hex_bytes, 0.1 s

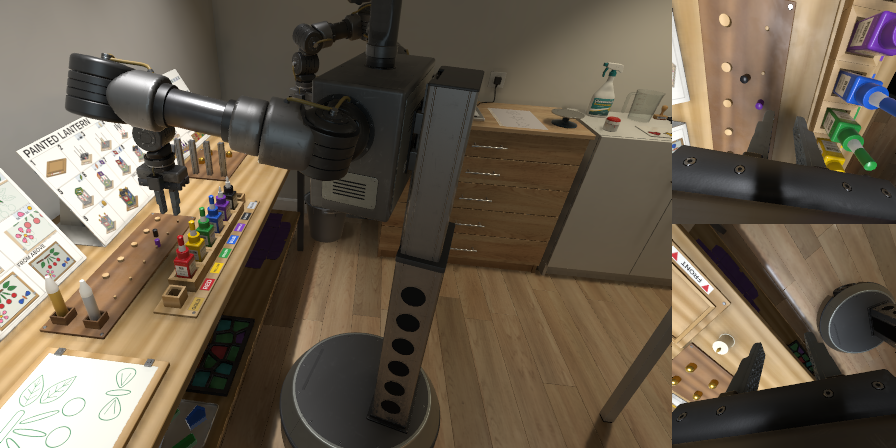R -88 494 1443, 0 100 0, 86 0 -51, 50. L -405 559 911, 0 100 0, 98 0 -18, 25. Base. Camera 668, 3 54 84, 100 -5 0

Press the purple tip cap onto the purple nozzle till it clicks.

8008008008008008008AA7CB75B88280B8016B9C52800800800
